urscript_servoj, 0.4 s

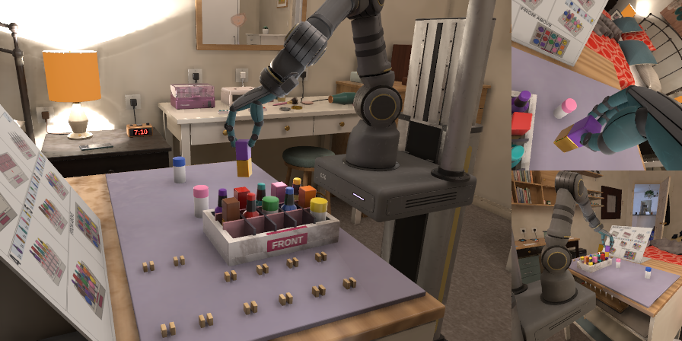R joints 23 12 56 109 -53 62 95, 468 109 174, 0 -1 -100, 78 -63 1, 21, tips 13 28 105, 19 62 108, 3 62 108. Torso joints 471. Base. Camera 767 843 377, -38 -87 -32, -92 39 2
servoj([0.4092, 0.2046, 0.9729, 1.9049, -0.9186, 1.0785, 1.6586])
rq_move(187)
set_thumb([0.013, 0.028, 0.105])
set_index([0.019, 0.062, 0.108])
set_middle([0.003, 0.062, 0.108])
set_torso([0.471])
set_base([0.000, 0.000, 0.0000])

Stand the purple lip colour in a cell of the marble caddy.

servoj([0.4074, 0.2280, 1.0632, 1.8186, -0.8970, 0.9935, 1.3916])
rq_move(234)
set_thumb([0.013, 0.034, 0.103])
set_index([0.019, 0.059, 0.107])
set_middle([0.004, 0.059, 0.107])
set_base([0.000, 0.000, 0.0001])
